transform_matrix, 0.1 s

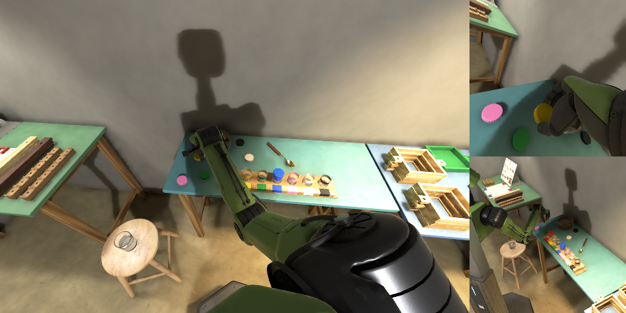R 640 -166 123, 8 0 -100, 100 -4 7, 38, tips 15 18 124, 24 71 125, 6 71 125, -10 42 56. Base. Head -30 49. Camera 117 -39 701, 57 -33 -75, -50 -87 0
matrix: 0.035 0.997 0.075 0.640 0.999 -0.035 0.001 -0.166 0.004 0.075 -0.997 0.123; gripper: 0.038; thumb: 0.015 0.018 0.124; index: 0.024 0.071 0.125; middle: 0.006 0.071 0.125; ring: -0.010 0.042 0.056
base: 0.000 0.000 0.000
head: -0.525 0.855

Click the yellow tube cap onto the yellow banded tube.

matrix: 0.144 0.983 0.112 0.598 0.990 -0.143 -0.016 -0.207 0.001 0.113 -0.994 0.121; gripper: 0.023; thumb: 0.017 0.042 0.119; index: 0.023 0.058 0.122; middle: 0.006 0.059 0.122; ring: -0.010 0.042 0.057
head: -0.523 0.855
